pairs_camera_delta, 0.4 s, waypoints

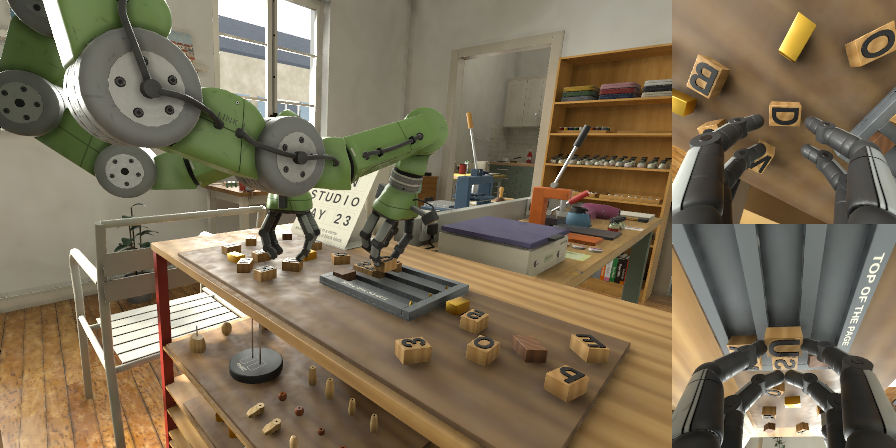R 92 61 773, -24 88 41, -73 11 -67, 34, tips 18 -25 147, 18 26 147, -18 8 141, -18 -8 141. L -101 61 818, -3 98 21, 98 7 -21, 44, tips 18 30 146, 18 -30 147, -18 -29 146, -18 28 146. Base. Camera 285, 3 -98 -20

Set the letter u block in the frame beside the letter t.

R: position x=+0 y=+2 z=+0 grip=-15 thumb thumb_x=+0 thumb_y=+15 thumb_z=-5 index index_x=+0 index_y=-20 index_z=-7 middle middle_x=+0 middle_y=+0 middle_z=+0 ring ring_x=+0 ring_y=+0 ring_z=+0 | L: position x=+0 y=+4 z=+0 grip=+1 thumb thumb_x=+1 thumb_y=+1 thumb_z=+1 index index_x=+0 index_y=-1 index_z=+0 middle middle_x=+0 middle_y=-2 middle_z=+1 ring ring_x=+0 ring_y=+2 ring_z=+1 | base forward=+0 left=+0 turn_left=+0.0
